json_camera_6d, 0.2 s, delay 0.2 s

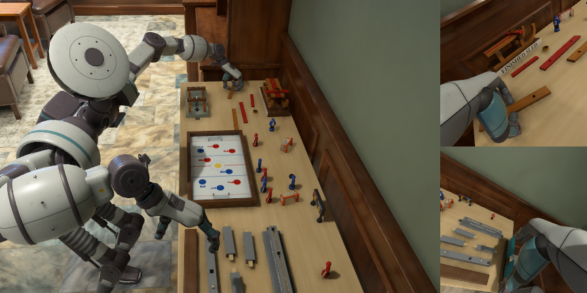R -88 236 942, -2 78 63, 99 12 -12, 119, tips 21 -14 152, 30 130 154, 6 130 155. L 77 -341 2222, -4 82 56, -98 -15 15, 9, tips 24 -36 134, 27 -77 135, 8 -55 93. Base. Camera 1127, 2 -78 -63
{"right": {"position": [-0.088, 0.236, 0.942], "rotation": [0.163, -0.617, 0.770, 0.987, 0.116, -0.116], "gripper": 0.119, "thumb": [0.021, -0.014, 0.152], "index": [0.030, 0.130, 0.154], "middle": [0.006, 0.130, 0.155]}, "left": {"position": [0.077, -0.341, 2.222], "rotation": [-0.208, 0.546, -0.812, -0.977, -0.151, 0.149], "gripper": 0.009, "thumb": [0.024, -0.036, 0.134], "index": [0.027, -0.077, 0.135], "middle": [0.008, -0.055, 0.093]}, "base": [0.000, 0.000, 0.000]}

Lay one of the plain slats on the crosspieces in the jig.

{"right": {"position": [-0.088, 0.236, 0.942], "rotation": [0.162, -0.617, 0.770, 0.987, 0.115, -0.116], "gripper": 0.119, "thumb": [0.021, -0.014, 0.152], "index": [0.030, 0.130, 0.154], "middle": [0.006, 0.130, 0.155]}, "left": {"position": [0.077, -0.341, 2.222], "rotation": [-0.208, 0.546, -0.812, -0.977, -0.151, 0.149], "gripper": 0.000, "thumb": [0.025, -0.042, 0.131], "index": [0.027, -0.070, 0.132], "middle": [0.008, -0.055, 0.089]}, "base": [0.000, 0.000, 0.000]}
